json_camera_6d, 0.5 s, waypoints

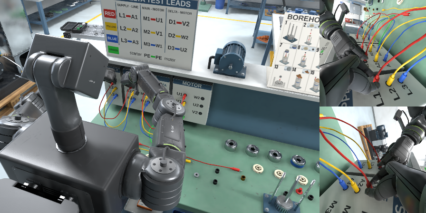R -142 -100 1240, 19 29 94, -94 -22 26, 2, tips 14 30 105, 13 50 106, 5 38 53, -9 36 47, -19 35 42. L -239 -121 1265, 17 26 95, -96 -20 22, 2, tips 13 -29 105, 13 -49 106, 6 -38 53, -8 -36 47, -19 -35 43. Base. Camera 889, 2 -79 -61
{"right": {"position": [-0.142, -0.100, 1.240], "rotation": [-0.282, 0.930, -0.234, -0.940, -0.219, 0.262], "gripper": 0.002, "thumb": [0.014, 0.030, 0.105], "index": [0.013, 0.050, 0.106], "middle": [0.005, 0.038, 0.053], "ring": [-0.009, 0.036, 0.047], "little": [-0.019, 0.035, 0.042]}, "left": {"position": [-0.239, -0.121, 1.265], "rotation": [-0.245, 0.945, -0.216, -0.955, -0.197, 0.220], "gripper": 0.002, "thumb": [0.013, -0.029, 0.105], "index": [0.013, -0.049, 0.106], "middle": [0.006, -0.038, 0.053], "ring": [-0.008, -0.036, 0.047], "little": [-0.019, -0.035, 0.043]}, "base": [0.000, 0.000, 0.000]}

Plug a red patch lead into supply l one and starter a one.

{"right": {"position": [-0.144, -0.095, 1.236], "rotation": [-0.265, 0.949, -0.171, -0.942, -0.217, 0.255], "gripper": 0.007, "thumb": [0.014, 0.026, 0.104], "index": [0.013, 0.053, 0.106], "middle": [0.005, 0.038, 0.054], "ring": [-0.009, 0.036, 0.047], "little": [-0.018, 0.035, 0.042]}, "left": {"position": [-0.242, -0.116, 1.262], "rotation": [-0.240, 0.957, -0.165, -0.953, -0.199, 0.228], "gripper": 0.008, "thumb": [0.013, -0.024, 0.104], "index": [0.013, -0.054, 0.106], "middle": [0.006, -0.038, 0.053], "ring": [-0.008, -0.036, 0.047], "little": [-0.019, -0.036, 0.043]}, "base": [0.000, 0.000, 0.000]}
